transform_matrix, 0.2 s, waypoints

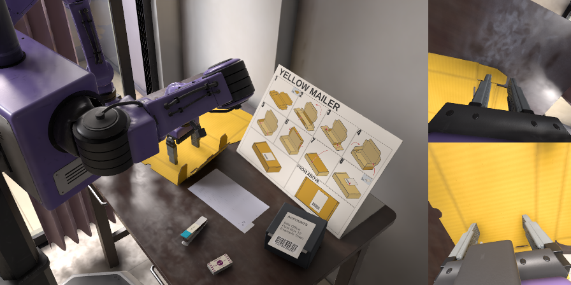R 455 -43 15, 0 0 -100, 100 0 0, 90. L 365 181 35, -1 -9 -100, -1 100 -9, 34. Base. Camera -250 -766 957, 56 48 -67, 65 -76 0
right matrix: -0.001 1.000 0.001 0.455 1.000 0.001 0.000 -0.043 0.000 0.001 -1.000 0.015; gripper: 0.090
left matrix: -1.000 -0.010 -0.006 0.365 -0.010 0.996 -0.089 0.181 0.007 -0.089 -0.996 0.035; gripper: 0.034
base: 0.000 0.000 0.000

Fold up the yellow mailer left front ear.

right matrix: -0.005 1.000 0.000 0.455 1.000 0.005 -0.001 -0.044 -0.001 0.000 -1.000 0.004
left matrix: -1.000 -0.011 -0.009 0.367 -0.010 0.996 -0.089 0.181 0.010 -0.089 -0.996 0.019
